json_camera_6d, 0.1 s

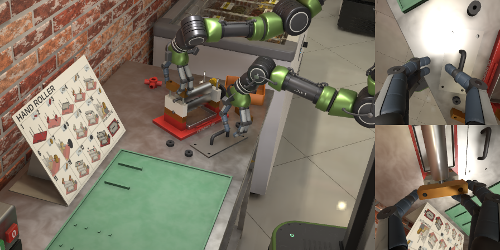R -42 -136 1776, -8 84 54, 64 45 -62, 73, tips 0 -43 145, 12 60 146, -12 35 146. L 150 16 1734, -13 93 34, -71 -33 62, 28, tips 0 23 145, 12 -22 146, -12 -22 146. Base. Camera 1859, 7 -84 -54
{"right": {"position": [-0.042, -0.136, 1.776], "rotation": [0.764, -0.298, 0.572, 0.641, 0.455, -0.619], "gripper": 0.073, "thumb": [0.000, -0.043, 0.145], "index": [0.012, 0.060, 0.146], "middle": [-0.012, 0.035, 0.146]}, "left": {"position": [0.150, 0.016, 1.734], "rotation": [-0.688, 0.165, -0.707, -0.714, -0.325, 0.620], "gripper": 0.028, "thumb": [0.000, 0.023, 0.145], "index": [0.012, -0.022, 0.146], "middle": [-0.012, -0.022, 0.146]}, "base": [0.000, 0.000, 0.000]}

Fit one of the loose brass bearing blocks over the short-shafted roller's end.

{"right": {"position": [-0.044, -0.134, 1.776], "rotation": [0.763, -0.294, 0.575, 0.642, 0.449, -0.622], "gripper": 0.058, "thumb": [0.000, -0.021, 0.141], "index": [0.012, 0.024, 0.145], "middle": [-0.012, 0.034, 0.146]}, "left": {"position": [0.150, 0.017, 1.734], "rotation": [-0.688, 0.165, -0.707, -0.714, -0.325, 0.620], "gripper": 0.029, "thumb": [0.000, 0.023, 0.145], "index": [0.012, -0.023, 0.147], "middle": [-0.012, -0.022, 0.146]}, "base": [0.000, 0.000, 0.000]}
